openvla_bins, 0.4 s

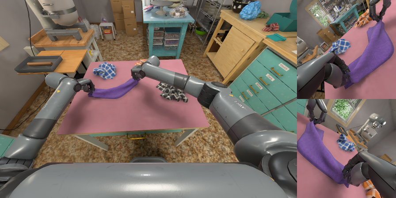R -93 -156 755, -11 50 86, -79 -57 22, 0, tips 16 46 121, 24 56 124, 6 56 124, -13 51 121. L -391 -50 678, 0 59 81, -9 80 -59, 0, tips 16 -44 121, 24 -58 124, 6 -57 123, -13 -54 121. Base. Head 0 54. Camera 696, 0 -58 -81

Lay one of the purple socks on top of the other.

121 125 150 126 129 127 0 128 128 128 128 128 128 128 128 128 128 128 128 121 127 151 128 128 128 0 128 128 128 128 128 128 128 128 128 128 128 128 128 128 128 128 128
